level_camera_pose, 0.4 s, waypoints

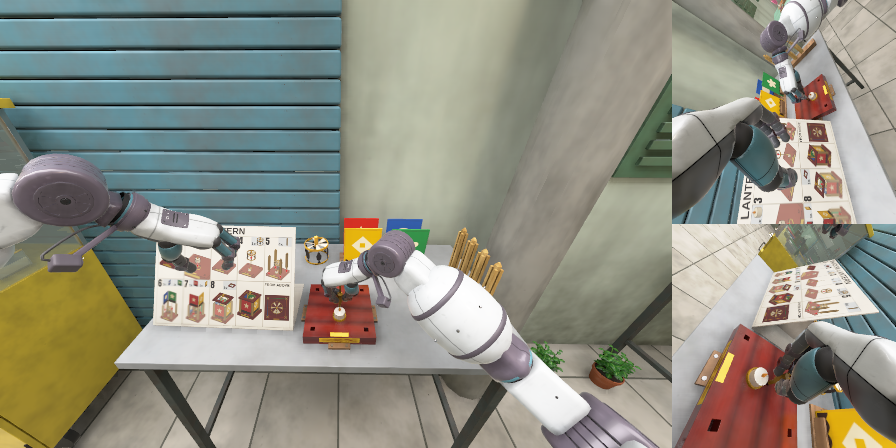R 13 502 480, 4 95 31, -96 -5 27, 5, tips 21 44 153, 34 69 155, 9 70 154. L -287 317 400, -14 92 37, -93 0 -36, 50, tips 21 -23 153, 34 -93 155, 9 -94 155. Base. Head 0 29. Camera 588, 0 48 88, 100 0 0
R503626370504595531404495527005t500500500i500500500m500500500 L428579350486592537407500464050t500500500i500500500m500500500 B500500500 E500500

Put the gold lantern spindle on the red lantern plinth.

R503626370503595531404495527000t503510497i498492497m500497499 L428579350486592537407500464051t500501500
